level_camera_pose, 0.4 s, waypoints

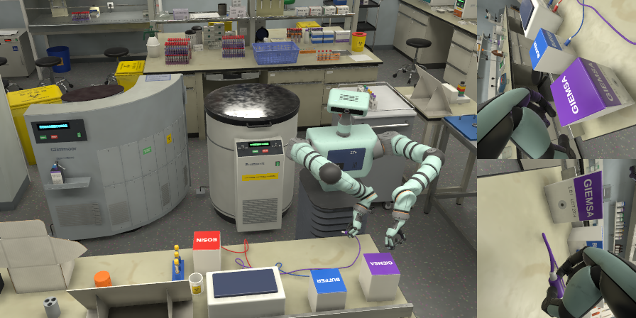R 485 1347 1623, -55 84 7, -9 2 -100, 4, tips 14 27 90, 15 49 91, 5 37 53. L 623 1213 1380, 37 89 -26, 83 -19 53, 19, tips 14 -17 90, 14 -61 92, 5 -37 62. Base. Camera 1427, -1 50 87, 100 1 0
R621837656445584507491502400004t500500500i500500500m500500500 L656803595537589474583481553019t500500500i500500500m500500500 B500500500

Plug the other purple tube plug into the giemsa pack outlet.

R623830654447584491520503402000t503521486i504480485 L656803595537589474583481553020m501500500
